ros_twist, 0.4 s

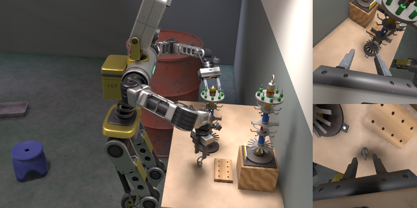R 362 -161 76, 0 0 -100, 68 -73 0, 42. L 405 158 248, 28 -67 -68, -92 -39 0, 56. Base. Camera 339 -1601 1205, -11 85 -52, 99 14 1

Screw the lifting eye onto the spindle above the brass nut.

right_twist: {linear: {x: -0.002, y: -0.001, z: -0.078}, angular: {x: 0.00, y: 0.00, z: 0.02}}
right_gripper: {position: 0.042}
left_twist: {linear: {x: 0.000, y: 0.000, z: 0.000}, angular: {x: 0.00, y: 0.00, z: 0.00}}
left_gripper: {position: 0.056}
cmd_vel: {linear: {x: 0.000, y: 0.000}, angular: {z: 0.000}}
